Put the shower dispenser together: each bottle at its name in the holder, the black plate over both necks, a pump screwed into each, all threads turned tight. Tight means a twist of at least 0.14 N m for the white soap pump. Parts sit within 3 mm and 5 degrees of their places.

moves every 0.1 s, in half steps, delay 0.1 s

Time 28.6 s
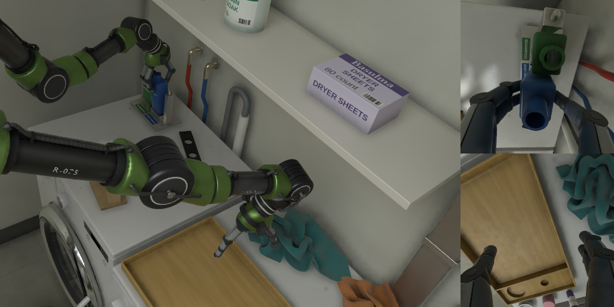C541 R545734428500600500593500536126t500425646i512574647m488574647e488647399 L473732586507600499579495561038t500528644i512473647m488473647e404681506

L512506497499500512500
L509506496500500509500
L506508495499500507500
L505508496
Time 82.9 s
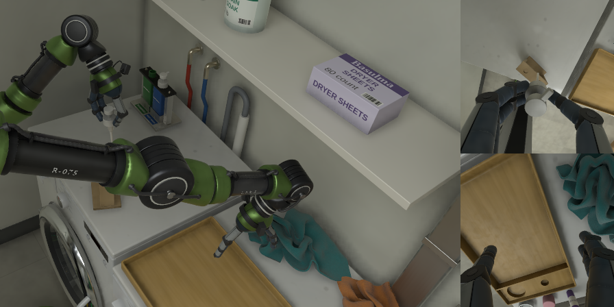C541 R545734428500600500593500536126t500425646i512574647m488574647e489646399 L450695494507600501583495444027t500523645i512479647m488479646e375695466

L507492648504446489500
L496488653507446490500
L492486653507446490500
L494486652506444489500
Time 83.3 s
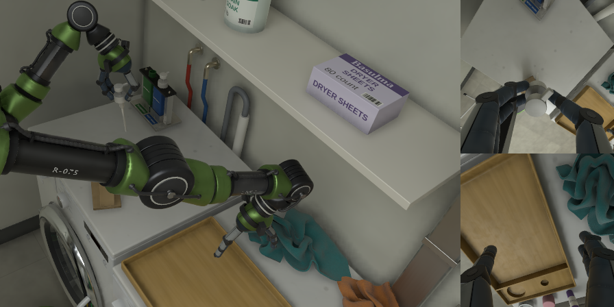C541 R545734428500600500593500536126t500425646i512574647m488574647e489647399 L452694519512599505596490472027t500523645i512479647m488479646e381695472

L498488652505444487500
L501490653504444485500
L504490654503444483500
L505492653501444482500
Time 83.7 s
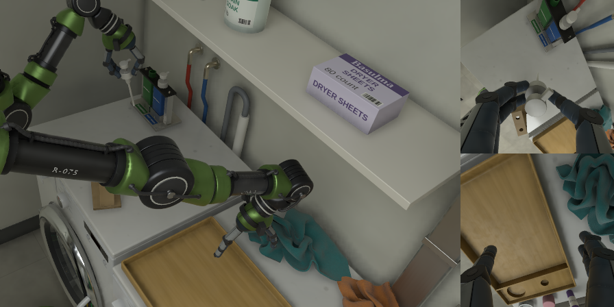C541 R545734428500600500593500536126t500425646i512574647m488574647e489647399 L452692546516598511598483504027t500523645i512479647m488479646e385693481

L507492652501444482500
L508492650501446482500
L510494645501448482500
L512498628501456482500
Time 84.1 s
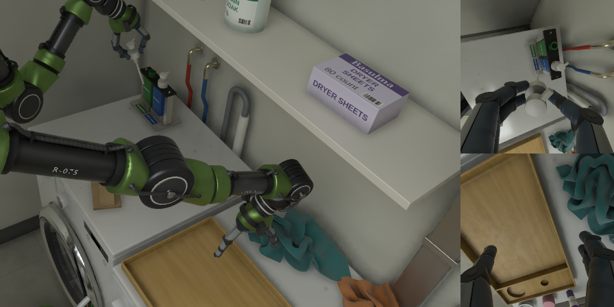C541 R545734428500600500593500536126t500425646i512574647m488574647e489647399 L453691572522596516590474536027t500523645i512479647m488479646e389690492

L513502606500464485500
L511508574501474488500
L510512546501484493500
L505512522
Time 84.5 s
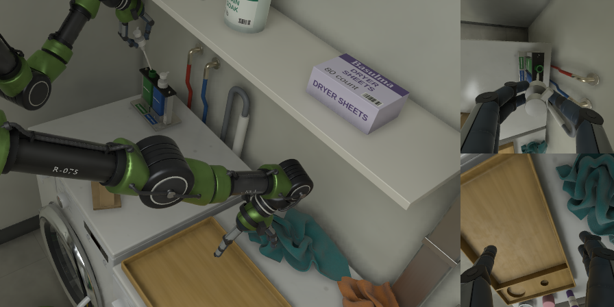C541 R545734428500600500593500536126t500425646i512574647m488574647e488647399 L455692590526594520578467553027t500523645i512479647m488479646e392687501

hold
L500500500502498499500
hold
hold
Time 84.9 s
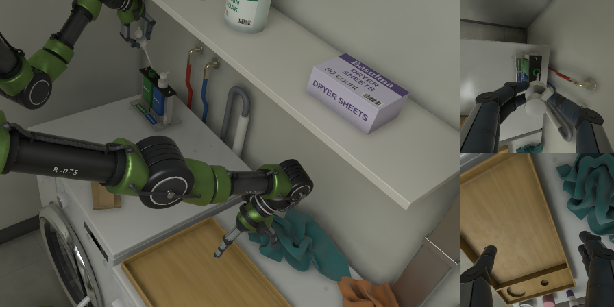C541 R545734428500600500593500536126t500425646i512574647m488574647e488647399 L456693592527594521577466555027t500523645i512479647m488479646e393686502

L501500497501496502500t500488496
L503502497499492503500t500489497i500512497m500510497
L505504496497490503500i500511497m500509497
L506506495495490504500t500490497
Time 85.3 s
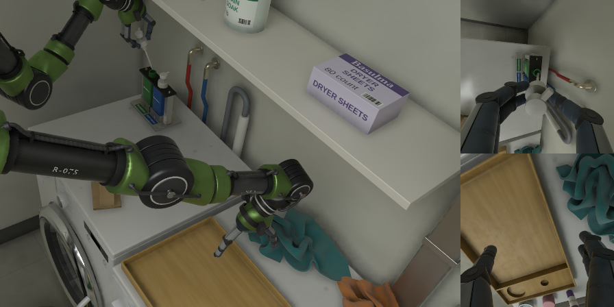C541 R545734428500600500593500536126t500425646i512574647m488574647e488647399 L456694592525594522575467557027t500523645i512479647m488479646e393686502

L508512499495492504500
L507522501498496505500t500490497m500508497
L511534506496498506500i500510496
L513542509494500507500i500510497
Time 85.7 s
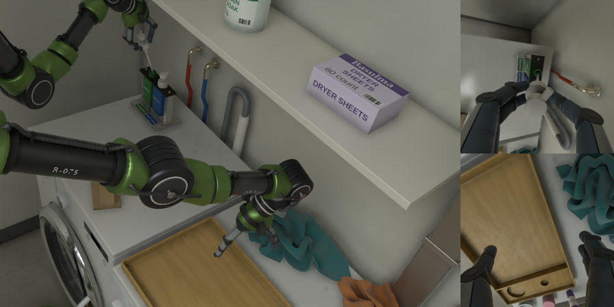C541 R545734428500600500593500536126t500425646i512574647m488574647e488647399 L458697593522596520574470561027t500523645i512479647m488479646e394686502

L516546510494500507500t500491497m500508498
L518546511494500507500
L521546512493500510500
L522546514491500513500
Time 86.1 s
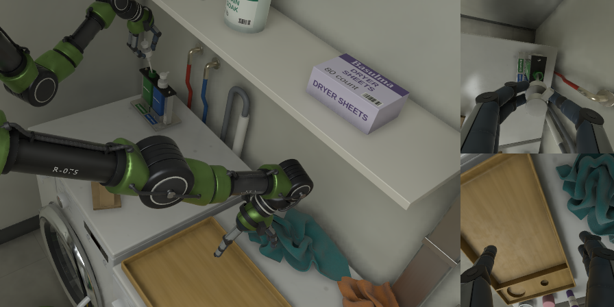C541 R545734428500600500593500536126t500425646i512574647m488574647e488647399 L461705595517597517575476562027t500523645i512479647m488479646e396685504

L519542513490500516500
L518536511488500517500
L516532510487500519500
L515532509487500519500
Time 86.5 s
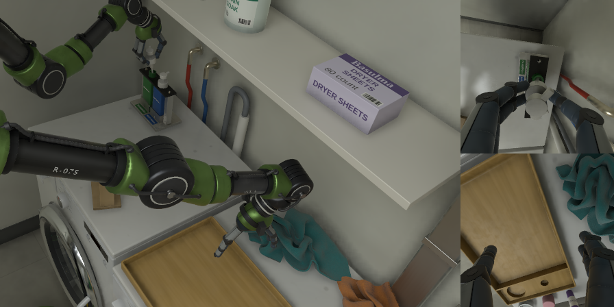C541 R545734428500600500593500536126t500425646i512574647m488574647e488647399 L464713598508599510577488563027t500523645i512480647m488479646e401681509

L510534508488500517500
L509534505489500514500
L505532502493500510500
L502528499496500506500
